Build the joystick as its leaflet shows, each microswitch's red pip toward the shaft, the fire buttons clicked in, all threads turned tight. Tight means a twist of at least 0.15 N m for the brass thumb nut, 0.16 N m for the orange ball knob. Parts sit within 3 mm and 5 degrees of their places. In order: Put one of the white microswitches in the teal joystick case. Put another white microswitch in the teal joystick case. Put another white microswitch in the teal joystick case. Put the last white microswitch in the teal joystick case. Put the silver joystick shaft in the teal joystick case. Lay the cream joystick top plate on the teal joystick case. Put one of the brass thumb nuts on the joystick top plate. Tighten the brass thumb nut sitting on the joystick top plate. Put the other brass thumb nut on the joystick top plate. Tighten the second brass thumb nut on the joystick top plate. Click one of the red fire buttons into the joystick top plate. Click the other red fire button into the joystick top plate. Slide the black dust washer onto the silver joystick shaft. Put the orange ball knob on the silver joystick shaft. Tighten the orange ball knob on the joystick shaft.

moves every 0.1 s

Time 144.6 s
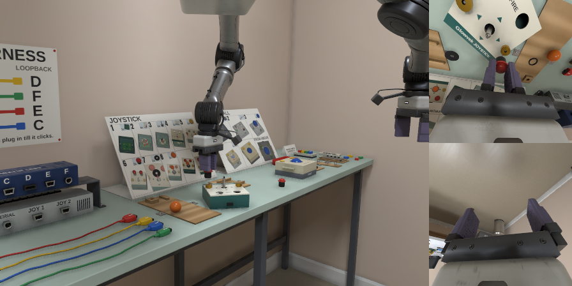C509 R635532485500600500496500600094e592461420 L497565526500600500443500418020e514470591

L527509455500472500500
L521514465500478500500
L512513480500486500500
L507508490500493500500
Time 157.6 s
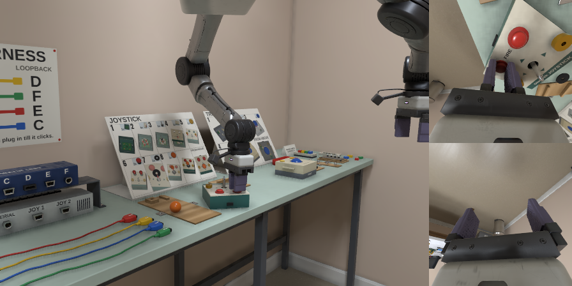C509 R635532485500600500496500600094e592461420 L519578516498600499454500589020e481484570

L500499500500500500510
hold
hold
hold
hold
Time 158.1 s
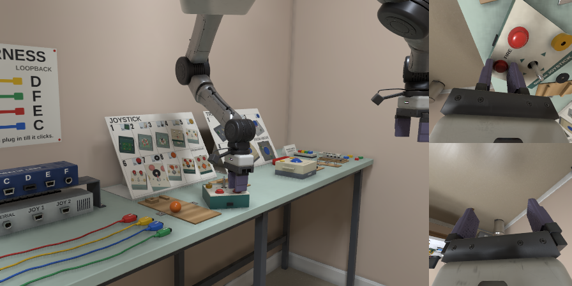C509 R635532485500600500496500600094e592461420 L519578516498600499454500589030e481484570

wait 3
L499495500
L499489502
L498479508501499499500
L496472516501497498519
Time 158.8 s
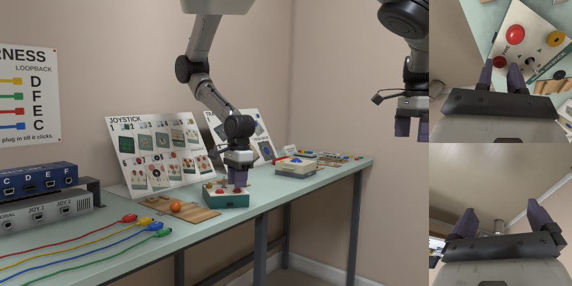C509 R635532484500600500496500600094e592461420 L519573517498600499454500589030e480482573

L492473529502495497500
L490480542502492496500
L487494551503490495500e492465528
L486508555504489495500
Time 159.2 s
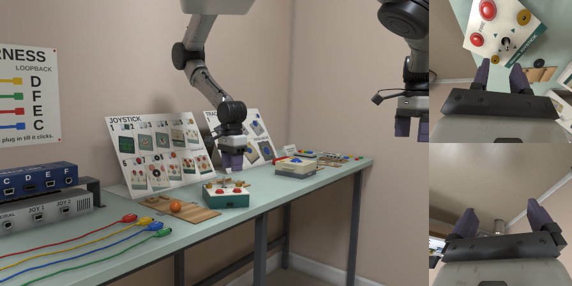C509 R635532485500600500496500600094e592461420 L515565532503600502445500583045e476469584

L486519556504489495500
L486524554504489495500
L487527550504490495500
L488528544504492496500
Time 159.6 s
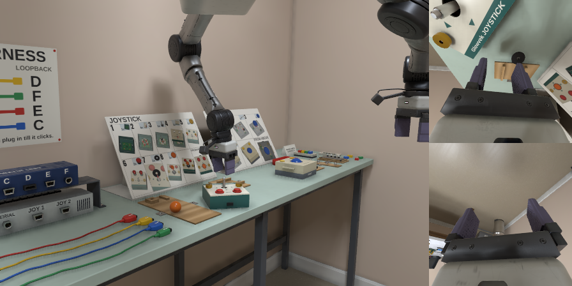C509 R635532485500600500496500600094e592461420 L509574555510599509432500574049e472463586

L491525535503494497500
L493521525503495498500e498508493
L496514514
L498509507501499499500
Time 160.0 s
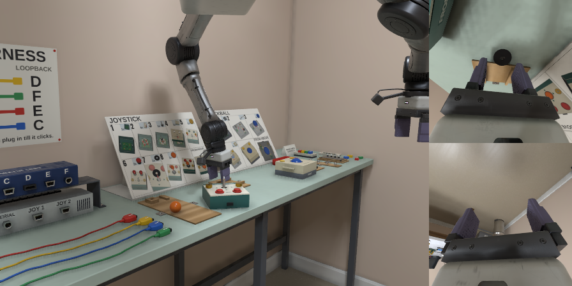C509 R635532485500600500496500600094e592461420 L506583566512598513427500569049e471466584

hold
hold
hold
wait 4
L500503500500499500500
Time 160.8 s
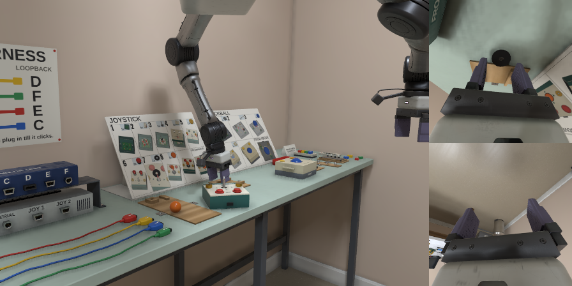C509 R635532485500600500496500600094e592461420 L506584567513598513427500569049e470466583

L500505500
L500508500
L500510500
L500511499
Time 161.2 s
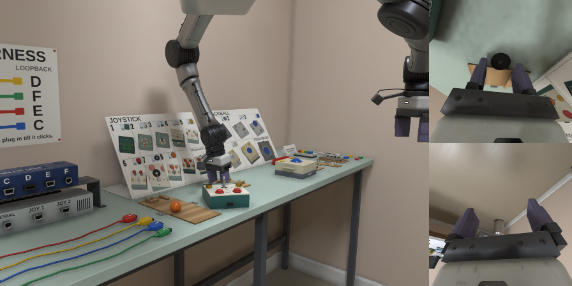C509 R635532485500600500496500600094e592461420 L506587567512598514427500568049e470468581

L500509499500500500480
L500506501
L500504501
hold
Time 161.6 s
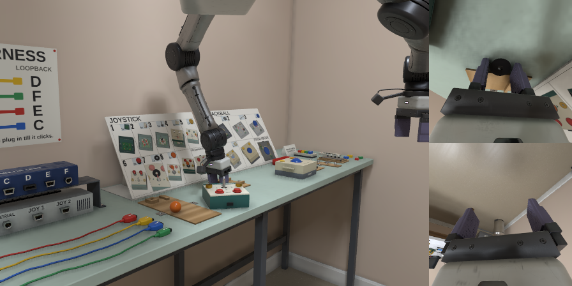C509 R635532485500600500496500600094e592461420 L506590567512598514427500568038e471471580

hold
hold
hold
L500500499500500500491
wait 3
L500496499
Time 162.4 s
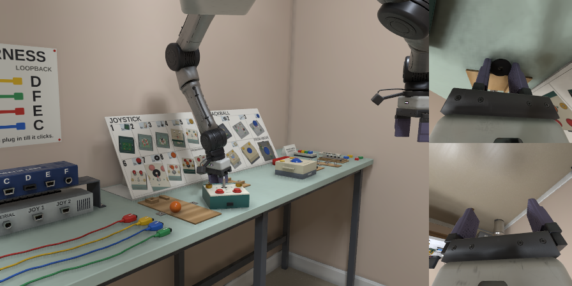C509 R635532485500600500496500600094e592461420 L506590567512598514427500568036e471471579

L500491497500502501500
L501481491499506502500
L503472481498512503500
L504465470497519505500
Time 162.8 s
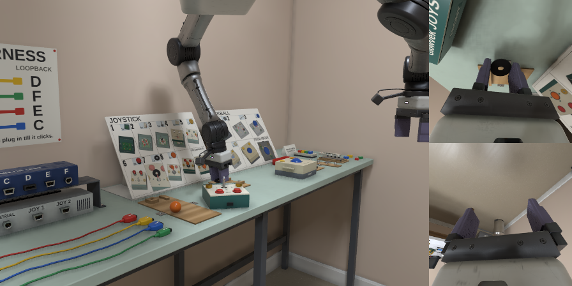C509 R635532485500600500496500600094e592461420 L507581561511599511435499576036e471466584

L505463460496525506500e520483522
L506464452496530508500
L506468449497533509500
L506478449498532510500
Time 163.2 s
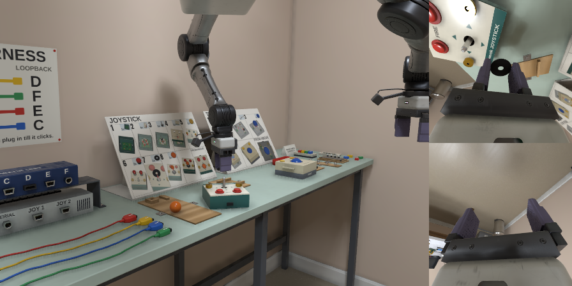C509 R635532485500600500496500600094e592461420 L509567542502600503473497596036e480462591

L505488453499530509500
L505499463499523507500
L503507475500516505500
L502509488500509503500
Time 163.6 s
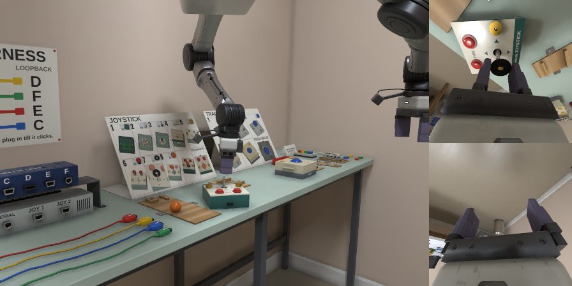C509 R635532485500600500496500600094e592461420 L510567528494600504503497600036e485471586

L500508495
L500504499
hold
hold
hold
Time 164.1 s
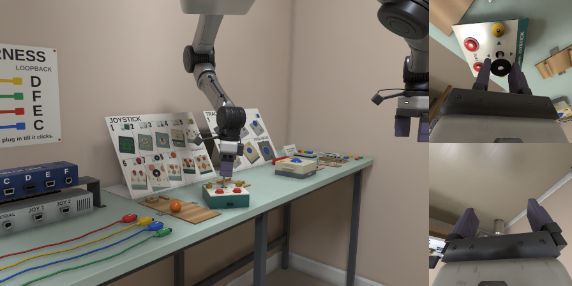C509 R635532485500600500496500600094e592461420 L510569528493600503504497600036e485473584

hold
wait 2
L499502500
L499504500
L498507500500500499500
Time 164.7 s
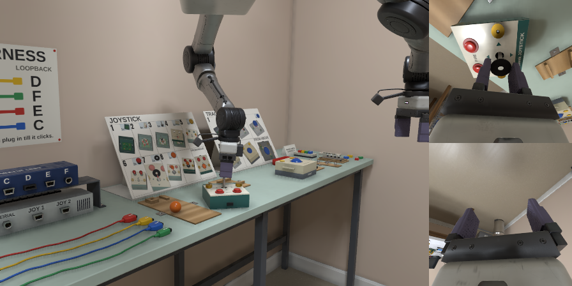C509 R635532485500600500496500600094e592461420 L510570528493600503504497600036e485473584

L499508500
L499508500
L500508500
L500506500
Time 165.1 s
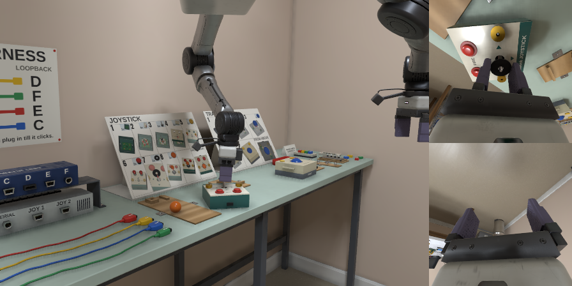C509 R635532485500600500496500600094e592461420 L510573528494600503504497600036e485475583

L500504500
hold
L500501500
hold
hold
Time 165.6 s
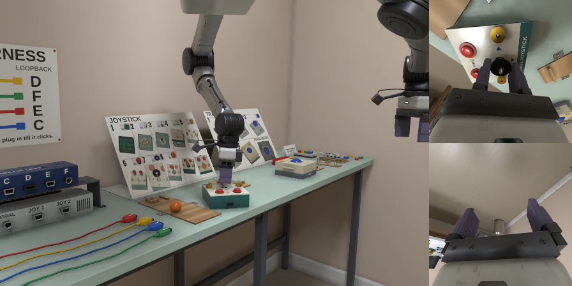C509 R635532485500600500496500600094e592461420 L510574528494600503504497600036e485475582

L501502500
L501505500
L500508500
L500510500
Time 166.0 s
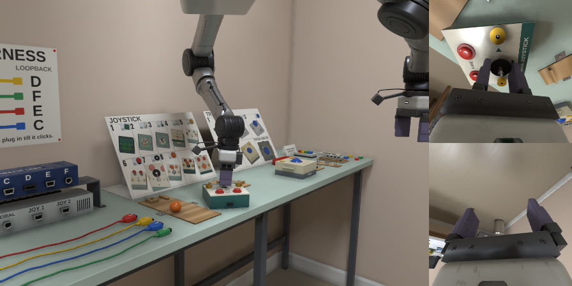C509 R635532485500600500496500600094e592461420 L510576528494600503504497600036e485476581

L500509500
L500507500
hold
hold
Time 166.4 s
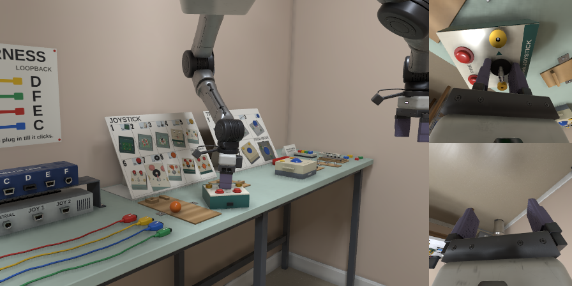C509 R635532485500600500496500600094e592461420 L510579528494600503504497600036e485478580

hold
L500500500500500500510
L500500500500500500508
hold
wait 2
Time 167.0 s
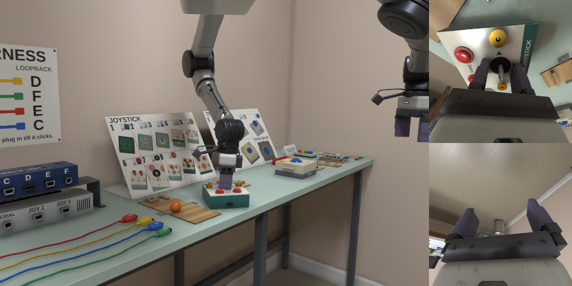C509 R635532485500600500496500600094e592461420 L510579528494600503504497600044e485478580

hold
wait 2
L500497500
L500492500
L499483500
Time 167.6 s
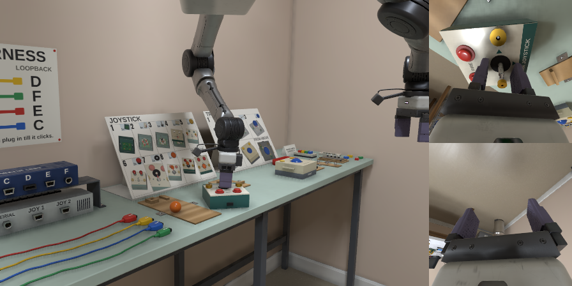C509 R635532485500600500496500600094e592461420 L510577528494600503504497600044e485477581

L497476498500497500506e499489510
L490472491500489500500
L480474484500479499500
L468483474500467498500
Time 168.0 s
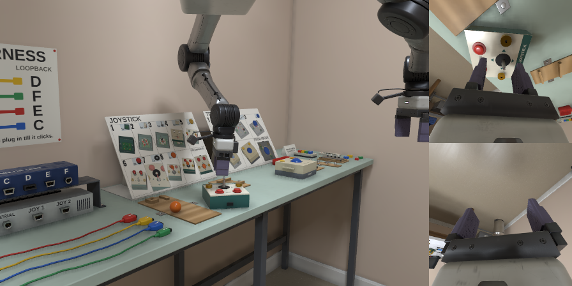C509 R635532485500600500496500600094e592461420 L504566523495600502484497599050e481472583

L459494467500458498500
L455506463500453498500
L454515463500452497500e442502450
L456521465501454497500e447500444
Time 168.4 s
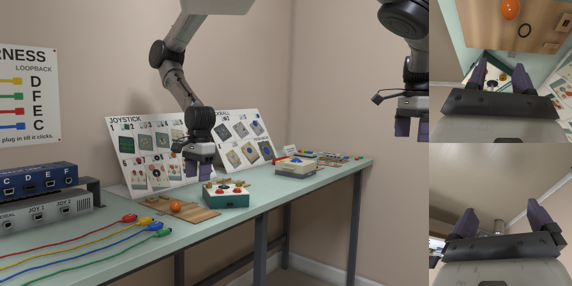C509 R635533485500600500496500600094e592461420 L486569508498600499426499567050e458473568

L460524468501457498500e453498441
L467523473501465498500e465498447
L475520480501474499500e477499458
L486513489501484499500
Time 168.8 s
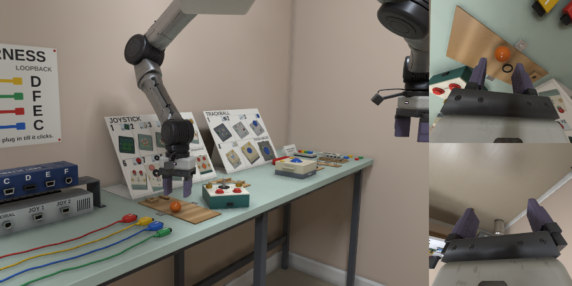C509 R635532485500600500496500600094e592461420 L473578498499600500404499527050e443472546

L493508495500492500500
L498504499500497500500
hold
hold
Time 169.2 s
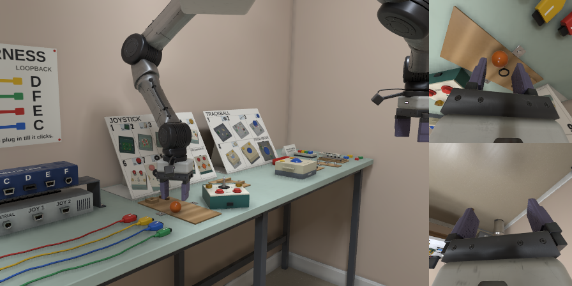C509 R635532485500600500496500600094e592461420 L472580498500600501403500523050e441472542

hold
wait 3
L500503499
L500506499
L500511498
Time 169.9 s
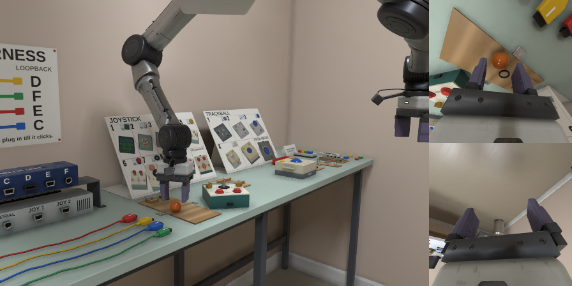C509 R635532485500600500496500600094e592461420 L472581497500600500403500523050e442473542

L500515499
L501516499499500500500
L501514499499500499477
L500511500
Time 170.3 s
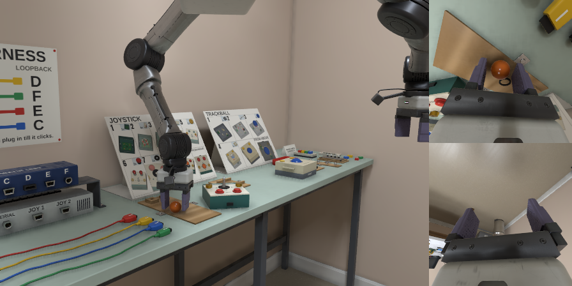C509 R635532485500600500496500600094e592461420 L472588497500600500403500523050e444477539

L500507499500500500500
L500503500
hold
hold
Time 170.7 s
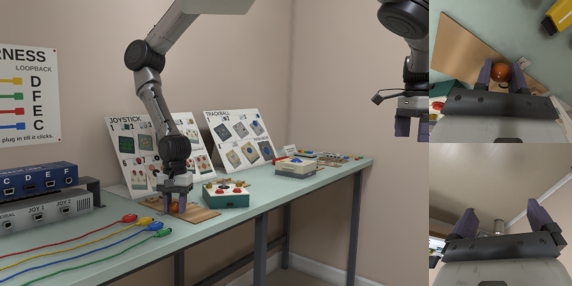C509 R635532485500600500496500600094e592461420 L472589497500600500403500523033e444478538

L500500500
hold
L500500500500500500493
L500500500500500500504
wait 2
L501495501500499500500
L504488503500496500500e497495507
L510478509500488500500e492488511
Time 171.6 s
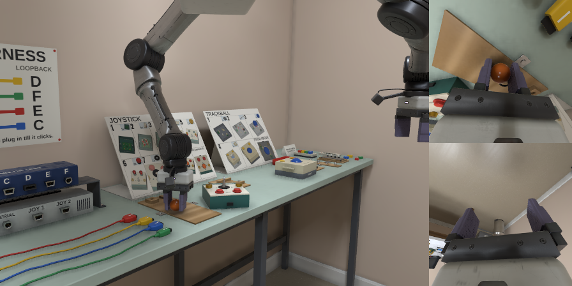C509 R635532484500600500496500600094e592461420 L473587497500600500402500520033e444476539

L519470515500479500500e488483511
L528465524500467500500e486481507
L537466531500458500500e486483502
L542471535500452500500e489489495
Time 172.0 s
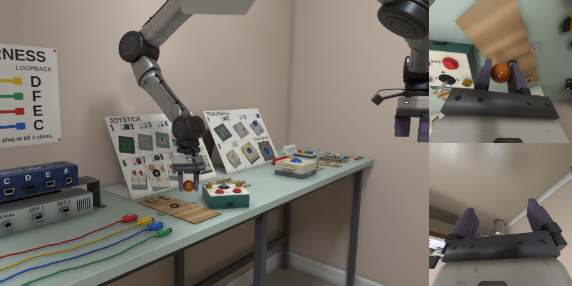C509 R635532485500600500496500600094e592461420 L484573506500600499403500478033e439469543

L543476536500450500500e493497487
L543483535500451500500e496504474
L541489534501453500500e498513451
L534496528501460499500e504519439
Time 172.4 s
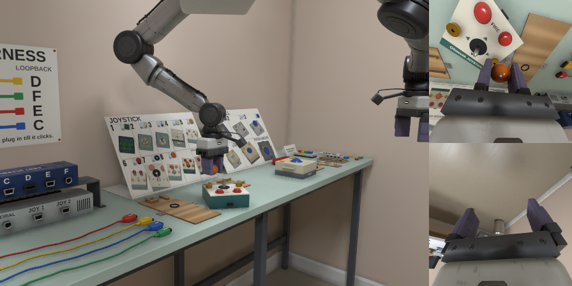C509 R635532485500600500496500600094e592461420 L501565521500600499440499420033e437471532

L526502521501469500500e511521441
L516505514501481500500e513517458
L509506507500490500500e510511475
hold
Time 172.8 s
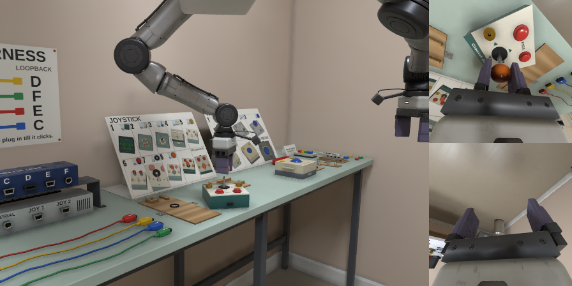C509 R635532485500600500496500600094e592461420 L509567527501600499468500405033e441477514

hold
hold
hold
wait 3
L500503501e502502494
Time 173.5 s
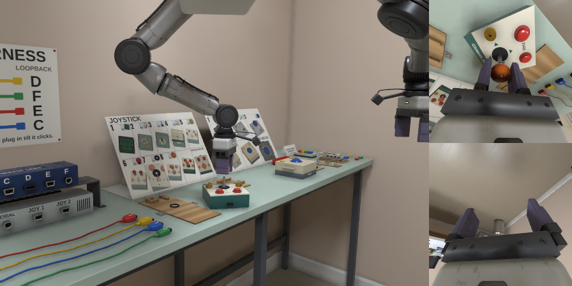C509 R635532485500600500496500600094e592461420 L509567527501600499468500405033e441478514

L500505501501500500500e504504490
L500507500e505505488
L500507500501500501500e505504489
L499505501500500501500e504503494
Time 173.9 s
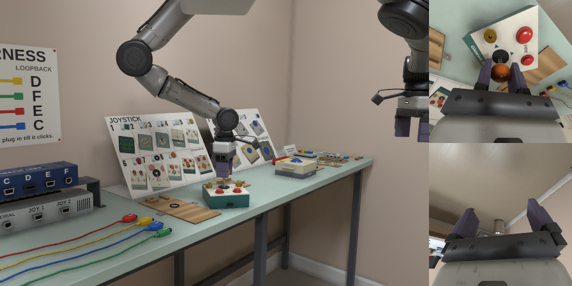C509 R635532484500600500496500600094e592461420 L509570528500600500468500405033e443479509

L500503501
hold
L500503500
hold
hold
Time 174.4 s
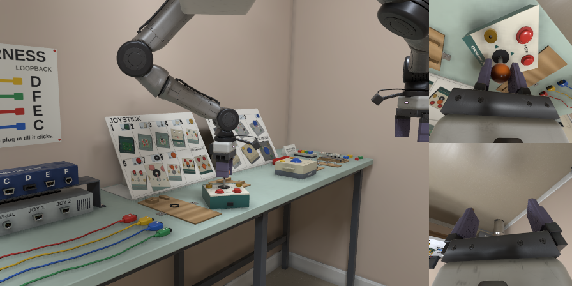C509 R635533485500600500496500600094e592461420 L509570528500600500469500405033e443480509

L500503500501523500500
L500503500500546500500e495495553
L499503501500558500500
L499503501500558500500e505493570
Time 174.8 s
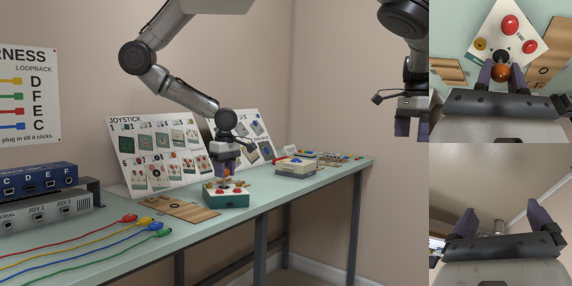C509 R635532485500600500496500600094e592461420 L509570528500600500420500441033e442478525

L500503500500559500500
L500503500500559500500
L500503500499559500500e525495562
L500503500499559500500
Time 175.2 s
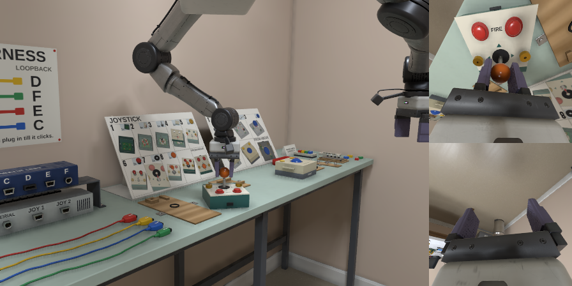C509 R635533485500600500496500600094e592461420 L509570528500600500402500520033e448475551

L500503500499559500500
L500503499500559500500e537496547
L500503500500559500500
L500503500500559501500
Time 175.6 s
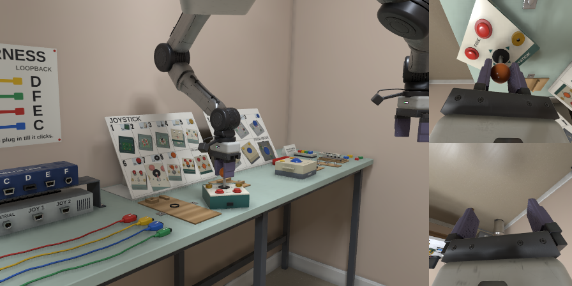C509 R635532485500600500496500600094e592461420 L509570528500600500449500586033e462473571

L499503500500559501500
L499503500500559500500
L499503501500559500500
L500503501500559501500
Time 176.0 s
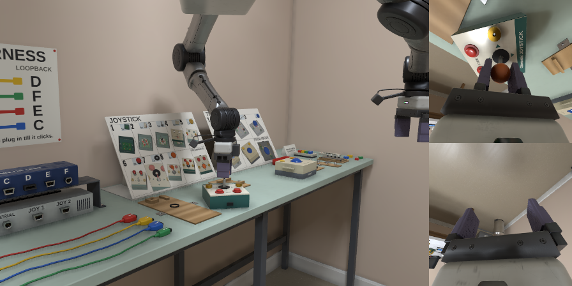C509 R635532485500600500496500600094e592461420 L509570527500600500529500596033e476472581

L500503501500559501500
L500503501500559500500
L500503501500559500500
L500503501501559500500
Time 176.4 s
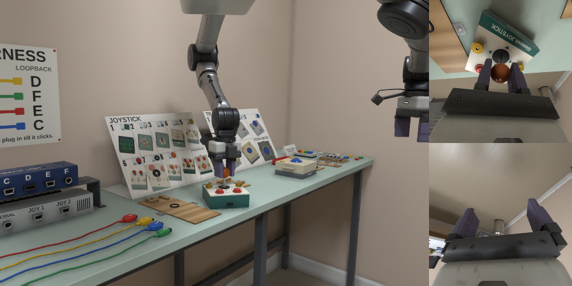C509 R635533485500600500496500600094e592461420 L509570527499600500590501543033e489471587

L500503501501559500500e529501506
L500503501500559499500
L500503501500559500500
L501503501500559500500
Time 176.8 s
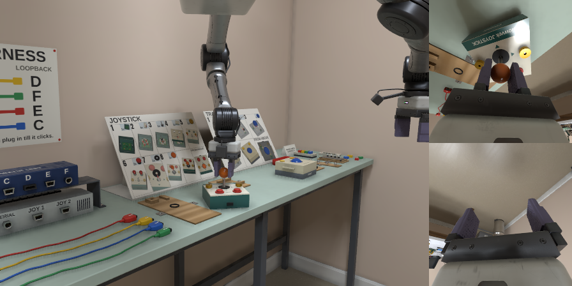C509 R635532485500600500496500600094e592461420 L509570528499600500592501461033e500471589

L501503500500558500500
L500503500500559500500
L500503500500559499500
L500503500499559500500
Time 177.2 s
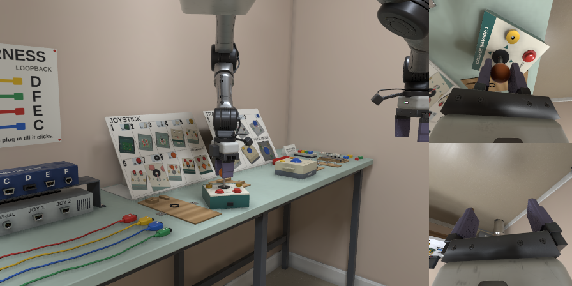C509 R635532485500600500496500600094e592461420 L509570528500600501534501406033e509471590

L500503500499559500500
L500503500500559500500
L500503500500559500500e528502495
L500503500500559500500
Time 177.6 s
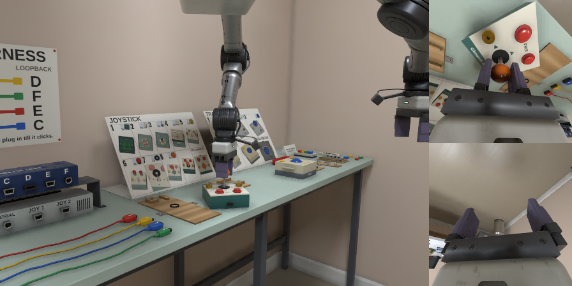C509 R635532485500600500496500600094e592461420 L509570528500600500453500412033e519471589

L500504500500559501500
L500504500500559500500
L500504500500559500500
L500504501500555500500
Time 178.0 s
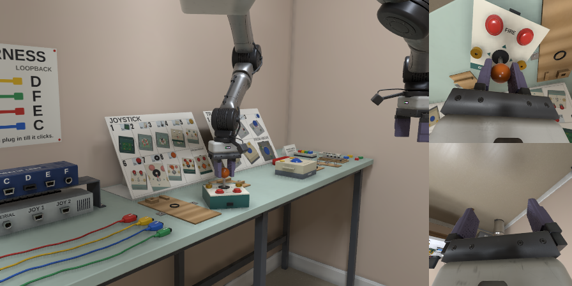C509 R635532485500600500496500600094e592461420 L509570527500600500403500475033e531471586

L500503501500536500500
hold
L500503501501503500500
hold
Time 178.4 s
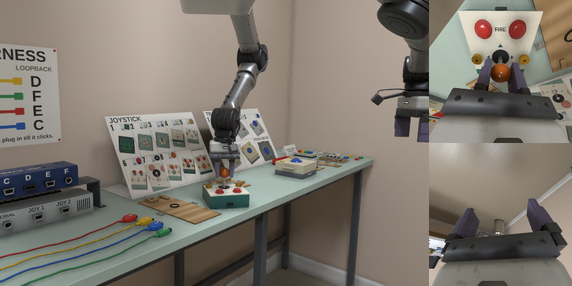C509 R635532485500600500496500600094e592461420 L509570527500600500400500497033e536472584

hold
L500500500500500500500
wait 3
L500500500500500500510
L500500500500500500509
hold
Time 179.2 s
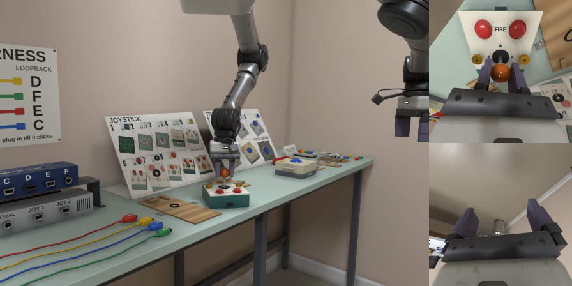C509 R635532485500600500496500600094e592461420 L509570527500600500400500497033e536472584

hold
hold
hold
hold
hold
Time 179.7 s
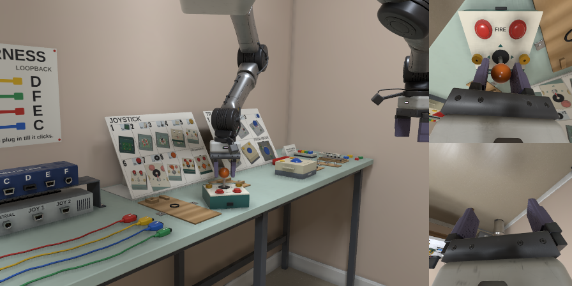C509 R635532485500600500496500600094e592461420 L509570527500600500400500497042e536472584

L500502500500477500500
L499503500500454500500
L498503502500443500500
L500501501500442500500
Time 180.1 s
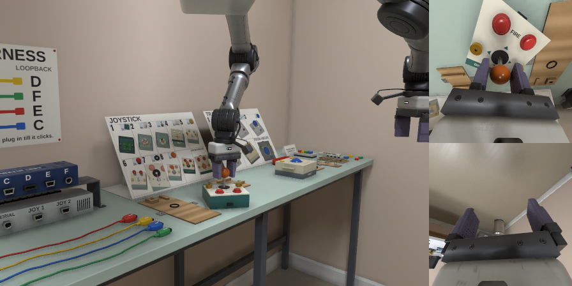C509 R635532485500600500496500600094e592461420 L509571528500600500421500439042e527472587

L501500501500442500500
L500500500500443500500
L500501500501443499500
L500501500501443499500
